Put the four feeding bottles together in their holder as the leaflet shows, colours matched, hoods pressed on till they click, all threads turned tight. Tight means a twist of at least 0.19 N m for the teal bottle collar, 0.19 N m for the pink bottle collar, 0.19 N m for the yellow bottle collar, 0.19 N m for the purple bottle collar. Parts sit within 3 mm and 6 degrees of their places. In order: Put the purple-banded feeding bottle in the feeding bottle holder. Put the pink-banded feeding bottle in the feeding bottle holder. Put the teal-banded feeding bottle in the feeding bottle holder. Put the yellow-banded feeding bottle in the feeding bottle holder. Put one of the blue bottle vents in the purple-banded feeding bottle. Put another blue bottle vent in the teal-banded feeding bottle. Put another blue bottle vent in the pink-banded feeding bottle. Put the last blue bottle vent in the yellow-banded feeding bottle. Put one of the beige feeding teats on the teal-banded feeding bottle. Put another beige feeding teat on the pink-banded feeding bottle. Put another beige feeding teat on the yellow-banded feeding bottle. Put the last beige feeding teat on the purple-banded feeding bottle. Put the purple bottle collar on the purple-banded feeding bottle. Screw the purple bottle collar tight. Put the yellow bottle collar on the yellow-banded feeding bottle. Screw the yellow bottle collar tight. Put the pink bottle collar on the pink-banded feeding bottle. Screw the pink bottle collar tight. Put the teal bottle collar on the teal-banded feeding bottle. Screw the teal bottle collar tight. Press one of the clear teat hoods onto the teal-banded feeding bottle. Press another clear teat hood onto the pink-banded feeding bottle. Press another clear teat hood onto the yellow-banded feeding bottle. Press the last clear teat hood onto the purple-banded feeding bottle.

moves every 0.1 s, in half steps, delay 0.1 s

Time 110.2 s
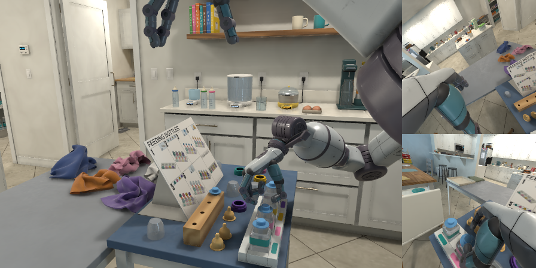C514 R543605455505591460402498483027t524525634i525589636m509555591e657605533 L497493401500600500596500471119t522514652i530370654m506370654e546503301

R457492561511514501500
R447498574518524500500
R440502582524530501500
R439506583527532498500
R436506583527534498500
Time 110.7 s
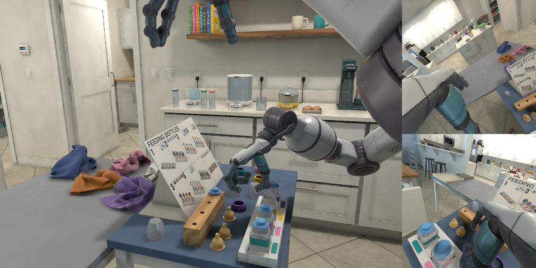C514 R531604472499596472400499499025t524526633i525589636m509554593e650600535 L497493401500600500596500471119t522514652i530370654m506370654e546503301

R433506583529534497500
R435504584527534496500
R439504583526532494500
R447506577522526495500
R455512562517518496500
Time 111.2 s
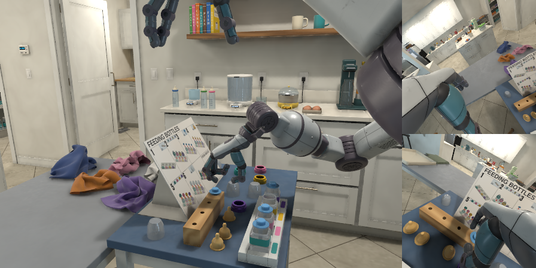C514 R515606494499600493404501527025t524526633i525589636m509554593e638595534 L496493401500600500596500471119t522514652i530370654m506370654e546503301

R472522541512510498500
R486528521
R496520508
hold
hold
